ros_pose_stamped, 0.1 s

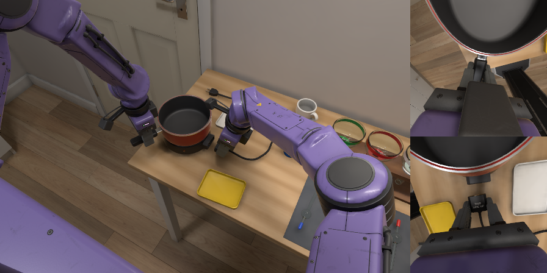R 554 71 39, -2 26 -97, 100 7 0, 37. L 447 268 85, 0 0 -100, -48 -88 0, 25. Camera 108 -144 741, 51 32 -80, 50 -87 -3
right_pose: {position: {x: 0.5536, y: 0.0707, z: 0.0388}, orientation: {x: -0.676, y: -0.726, z: -0.089, w: 0.094}}
right_gripper: {position: 0.0368}
left_pose: {position: {x: 0.4466, y: 0.2676, z: 0.0854}, orientation: {x: -0.969, y: 0.249, z: 0.001, w: 0.001}}
left_gripper: {position: 0.0247}

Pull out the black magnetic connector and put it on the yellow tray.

right_pose: {position: {x: 0.5167, y: 0.0536, z: 0.0479}, orientation: {x: -0.609, y: -0.782, z: -0.080, w: 0.104}}
right_gripper: {position: 0.0004}
left_pose: {position: {x: 0.4469, y: 0.2675, z: 0.0851}, orientation: {x: -0.969, y: 0.248, z: -0.002, w: 0.000}}
left_gripper: {position: 0.0000}
